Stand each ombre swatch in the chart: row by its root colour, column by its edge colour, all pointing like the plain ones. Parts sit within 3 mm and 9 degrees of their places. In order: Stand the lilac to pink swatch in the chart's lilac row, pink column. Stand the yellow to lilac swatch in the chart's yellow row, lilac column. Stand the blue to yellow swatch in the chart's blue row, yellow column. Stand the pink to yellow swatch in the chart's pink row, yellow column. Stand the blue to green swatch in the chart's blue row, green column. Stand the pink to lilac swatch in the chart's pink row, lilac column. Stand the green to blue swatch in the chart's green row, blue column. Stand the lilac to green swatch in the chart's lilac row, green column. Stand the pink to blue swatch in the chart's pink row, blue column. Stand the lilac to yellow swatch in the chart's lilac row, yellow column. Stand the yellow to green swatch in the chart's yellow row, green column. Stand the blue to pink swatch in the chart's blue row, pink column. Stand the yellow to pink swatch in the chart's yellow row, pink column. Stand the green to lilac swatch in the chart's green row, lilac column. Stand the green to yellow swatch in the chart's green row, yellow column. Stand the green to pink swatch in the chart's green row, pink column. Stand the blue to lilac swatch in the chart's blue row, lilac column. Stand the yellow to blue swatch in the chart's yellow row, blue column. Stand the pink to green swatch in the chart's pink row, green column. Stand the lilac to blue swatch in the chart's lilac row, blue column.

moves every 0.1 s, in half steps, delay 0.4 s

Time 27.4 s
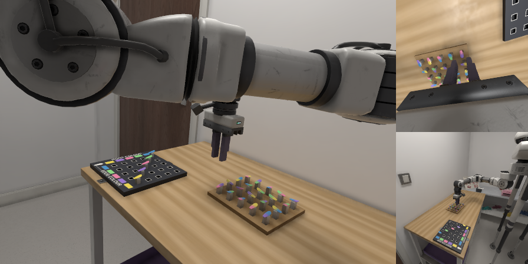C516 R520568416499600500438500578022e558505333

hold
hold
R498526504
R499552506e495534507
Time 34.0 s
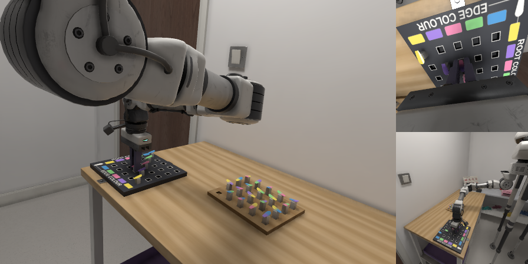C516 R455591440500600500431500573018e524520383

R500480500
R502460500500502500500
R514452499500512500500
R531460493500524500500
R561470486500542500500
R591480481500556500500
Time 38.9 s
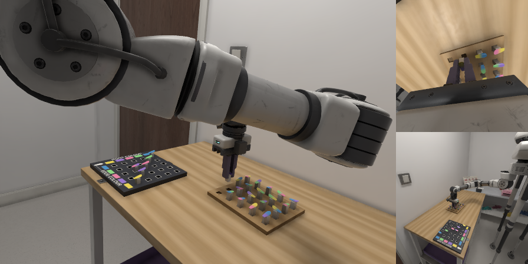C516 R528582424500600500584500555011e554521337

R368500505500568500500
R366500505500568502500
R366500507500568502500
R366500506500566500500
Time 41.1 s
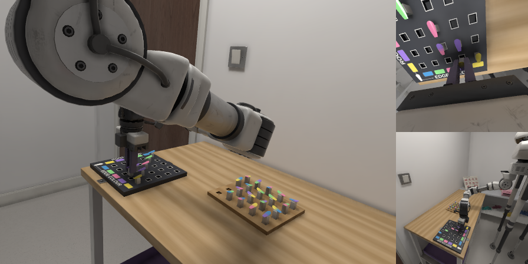C516 R455587427499600500569500428011e528535373

hold
hold
hold
R500502500500500498510
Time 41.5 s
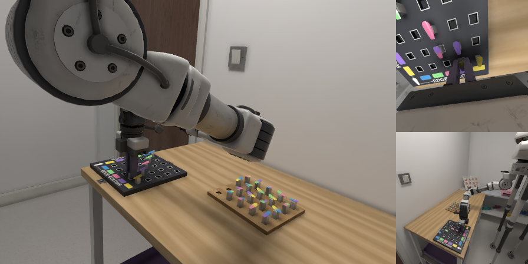C516 R455591427499600500569500428011e528536373

hold
hold
R500500500
hold
hold
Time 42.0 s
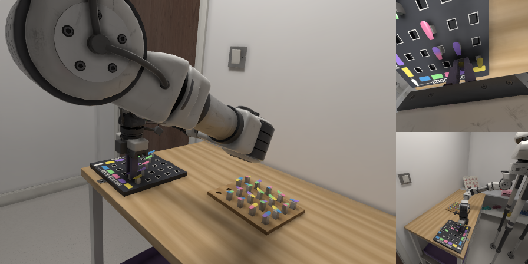C516 R455591427500600500569500428012e528536373

R500480500
R502462500
R514452501
R530458501500502502500
R563470504
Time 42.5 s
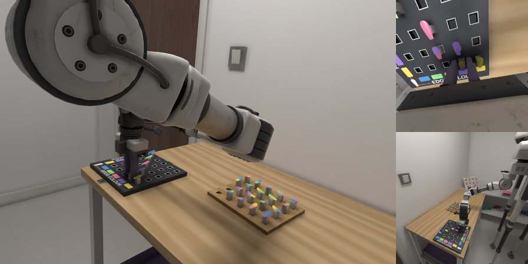C516 R455591427500600500569500428021e528536373

R593480505500504500500
R619490504
R631496505498504500500e555492430
R639502504498504500500e549494429
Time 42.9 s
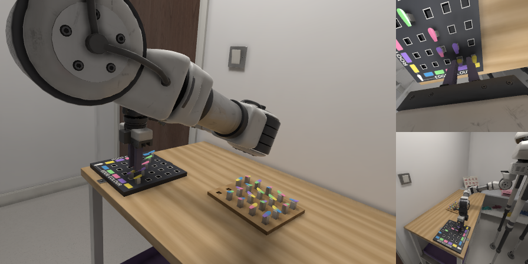C516 R459582427500600500569501427021e530533372

R639502506500504500500e543492431
R639500506500504498500e538486438
R639500506500504498500
R639500506500504498500
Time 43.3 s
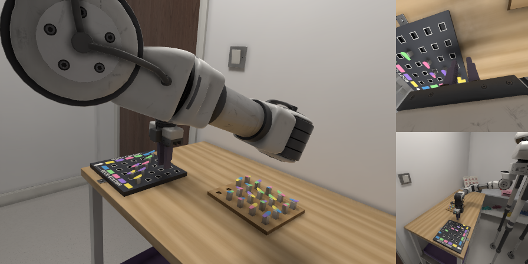C516 R483581428499600500567500426021e541530361

R635500504500504500500
R625500503500504500500
R607500505500504498500
R575504504500504498500
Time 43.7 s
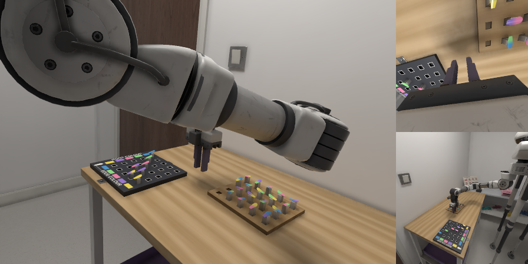C516 R512581429500600500565500424021e548528348

R544510502
R520512500
R506512499
hold
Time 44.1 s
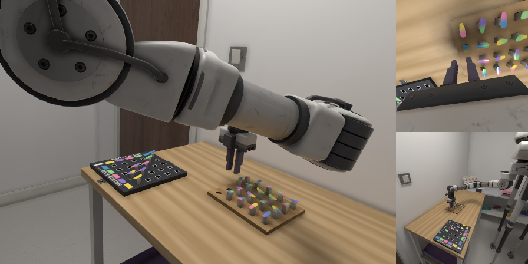C516 R535581430500600500563500422021e552524342

hold
R500500500
hold
hold
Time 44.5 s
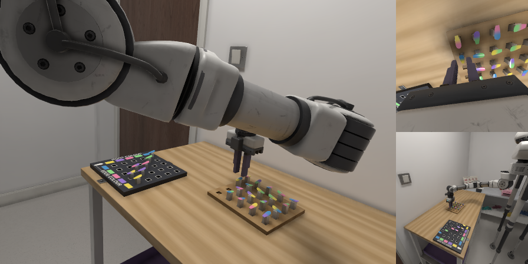C516 R539583430500600500562500422021e552524341

R500522500
R500540498
R500544498
R502530500
R500516500
hold
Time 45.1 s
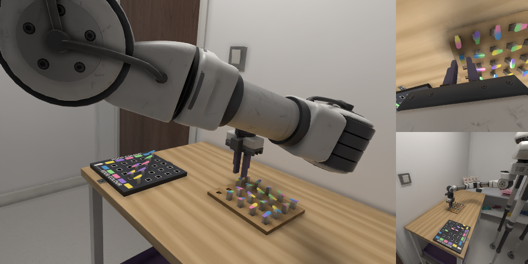C516 R539584430500600500562500422021e552525341

hold
R500500500500500500487
hold
hold
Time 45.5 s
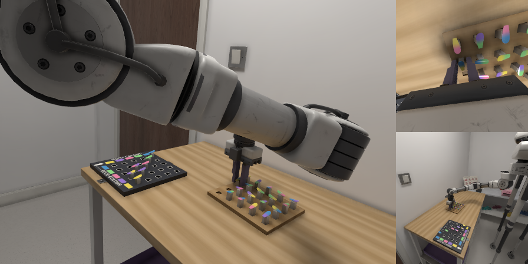C516 R539591430500600500562500422021e551528341

hold
hold
hold
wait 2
R500484500
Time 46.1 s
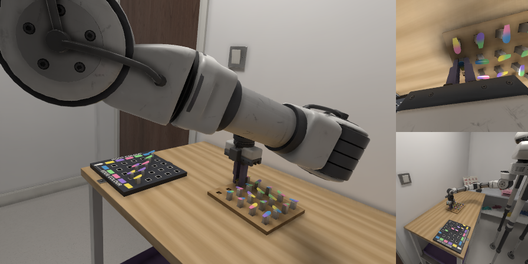C516 R539591430500600500562500422012e551528341

R500468502
R494452503e504486502
R482450506500498500500
R455456515
R430466523500496500500
R410480529500496500500
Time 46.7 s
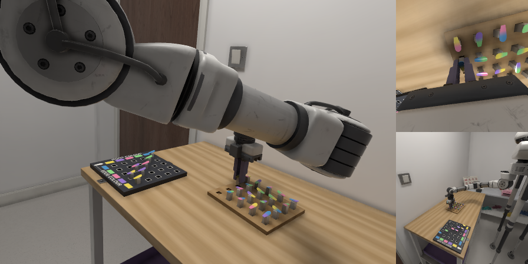C516 R539587430500600500562500422011e552527341

R406490530500494500500
R405498532
R403500532500496502500
R403500532500494502500
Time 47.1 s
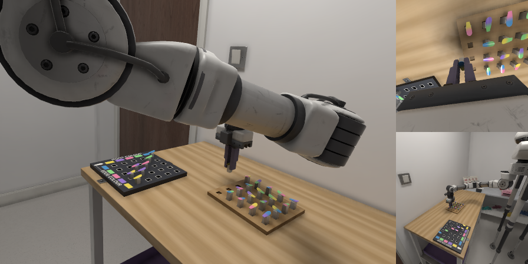C516 R531580433500600500563500423011e551524345

R405500532500494500500
R408504529500496500500
R416508527502496500500
R440518520
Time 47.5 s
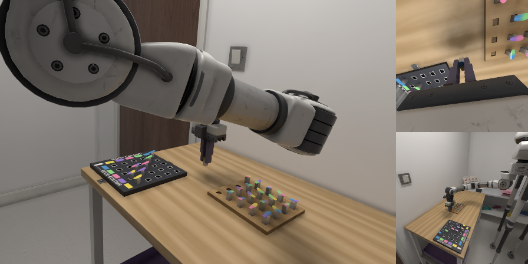C516 R510578440500600500566500425011e546524355

R465528512500498500500
R486536503e486524505
R496534500
R502522500
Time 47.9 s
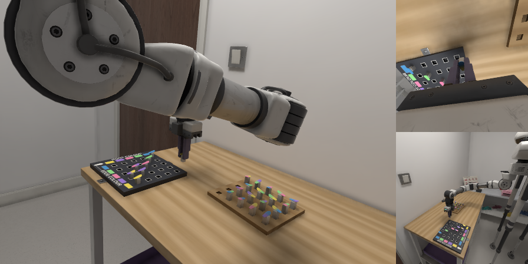C516 R492579446500600500569500428011e539524367

hold
hold
hold
hold
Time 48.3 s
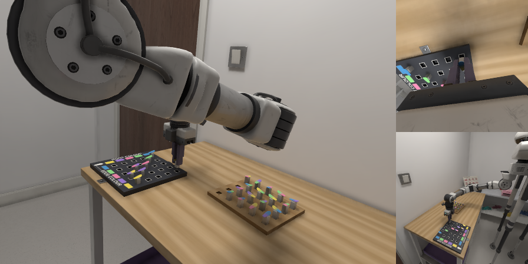C516 R489586446500600500569500428011e536528369

R498506500
R496512500
R498518500
R500518500
R500518500
R500516500
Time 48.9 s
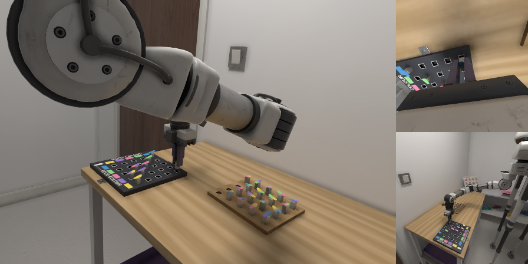C516 R489587446500600500569500428011e536528369

hold
R500504500
hold
hold
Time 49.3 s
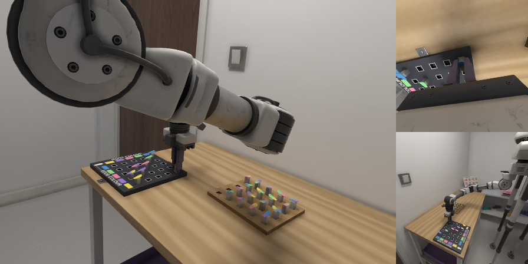C516 R489590447500600500569500428011e535530369

R498500500500500500510
hold
hold
hold
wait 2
